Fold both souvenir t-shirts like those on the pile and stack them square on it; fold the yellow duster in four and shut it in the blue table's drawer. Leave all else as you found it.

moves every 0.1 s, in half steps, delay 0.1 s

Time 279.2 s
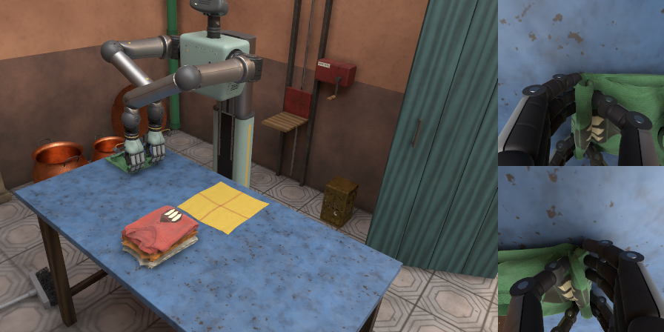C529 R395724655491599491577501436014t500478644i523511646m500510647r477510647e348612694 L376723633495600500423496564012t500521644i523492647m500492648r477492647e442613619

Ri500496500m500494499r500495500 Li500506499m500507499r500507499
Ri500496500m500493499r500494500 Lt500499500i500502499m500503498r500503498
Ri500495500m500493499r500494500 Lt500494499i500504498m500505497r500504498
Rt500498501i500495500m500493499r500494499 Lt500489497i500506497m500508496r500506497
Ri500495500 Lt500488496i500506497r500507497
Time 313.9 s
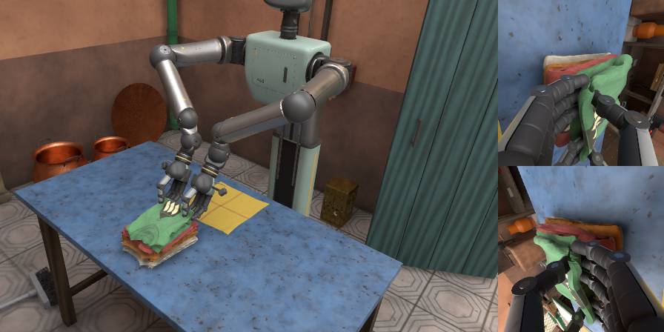C529 R432704544468577445554562556005t500481644i523497644m500503648r477499646e417599631 L454702526461576447451435442005t500519644i523500645m500496647r477500645e537604535

R495486496501500497500 L498488494503500498500
R493482493504500495500 L496484493503500498500
R493482493505500497500 L496482493505500497500
R492480491505500497500 L494480490506500494500
R491478489506500494500 L494478487506500494500
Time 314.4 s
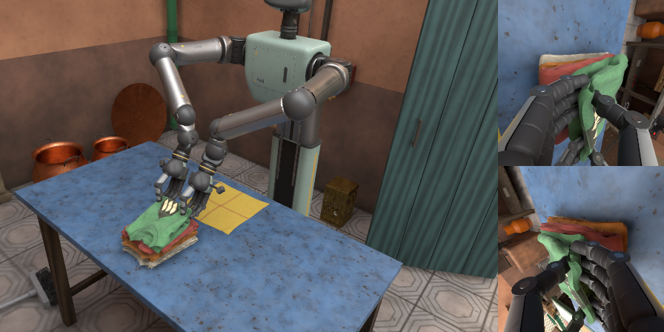C529 R431701542470580447556559558005t500481644i523497644m500503648r477499646e417597631 L453699524464579450449438440005t500519644i523500645m500496647r477500645e537602535

R488474489506500494500 L491476487507500496500
R487470487507498496500 L490472485507498496500
R486470485 L488470484
R485468484502500499500 L486468483502500499500
R484464482501500497500 L487466480502500499500
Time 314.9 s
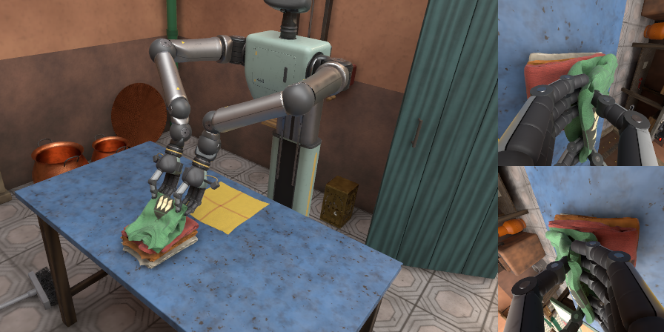C529 R427695538474583451557554561005t500481644i523497644m500503648r477499646e417593631 L449693520467582454447443437005t500519644i523500645m500496647r477500645e536598535

R483462480 L486462478502500499500
R480462480502502499500 L482462479502500499500
R479460478 L480462477502500499500
R479458478502500499500e512476490 L482460476
R479456478e512478490 L482458476502500499500
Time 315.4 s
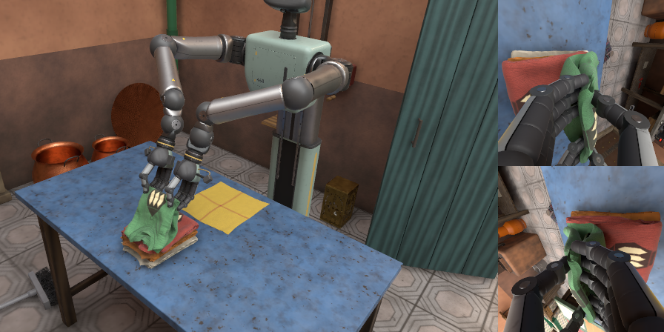C529 R422685532475584452558552562005t500481644i523497644m500503648r477499646e418589630 L444683514468584455446445436005t500519644i523500645m500496647r477500645e535594536

R482456479502500499500 L483460478
R480460480 L483458478502500499500
R479460478502500499500 L480460477
R480460480 L482462479502500499500
R480460480502500499500 L483462478
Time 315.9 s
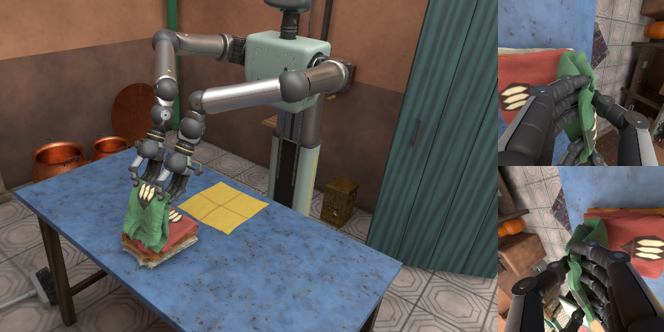C529 R416675525476586454559550563005t500481644i523497644m500503648r477499646e421584628 L438673508469585457445447435005t500519644i523500645m500496647r477500645e532589539

R481460481 L484460479502498499500
R484460482 L485462481
R485458484501500497500 L488462484502500499500
R488460489 L490462488
R489460490 L490460488
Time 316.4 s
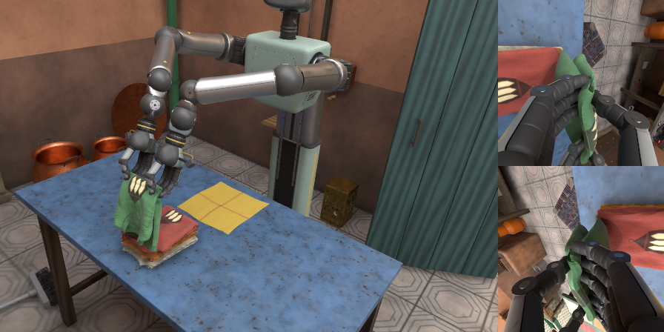C529 R411665520478587455559548564005t500481644i523497644m500503648r477499646e424580625 L433664502470586458445449434005t500518644i523500645m500496647r477500645e527586542

R491462494 L492462491
R491462494 L496464493
R494464494 L498466494
R495468496 L497468495
R496470498 L498470497
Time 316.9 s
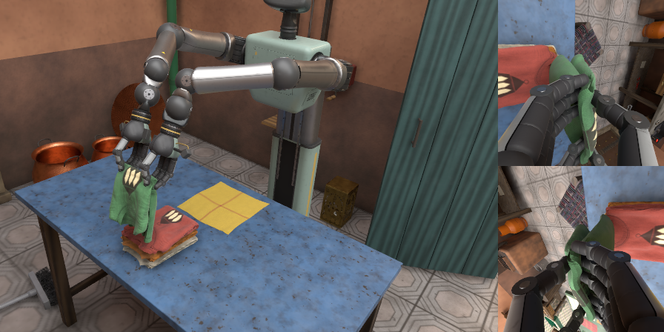C529 R409657517478587455559548564005t500481644i523497644m500503648r477499646e426577624 L431655500470586458445449434005t500519644i523500645m500496647r477500645e525582545

R497474499 L499476498
R498482501 L502484499
hold
hold
hold
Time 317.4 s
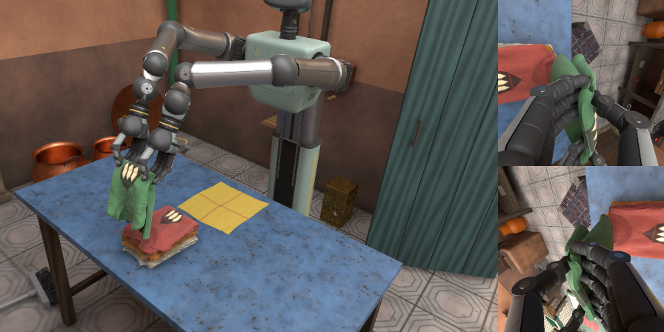C529 R408653517478587455560548564005t500481644i523497644m500503648r477499646e427575624 L430651499470586458444449434005t500519644i523500645m500496647r477500645e523580547

hold
hold
hold
hold
hold
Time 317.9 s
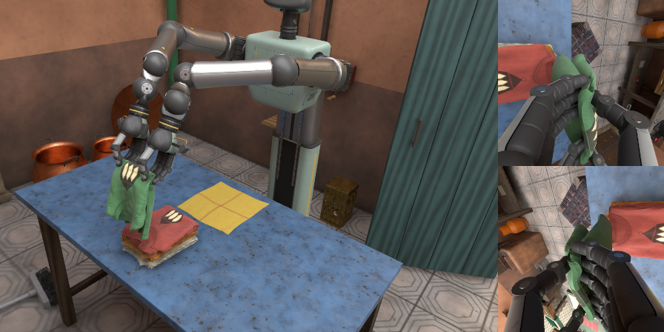C529 R408653517478587455560548564005t500481644i523497644m500503648r477499646e427575624 L430651499470586458445449434005t500518644i523500645m500496647r477500645e523580547

hold
hold
hold
hold
hold
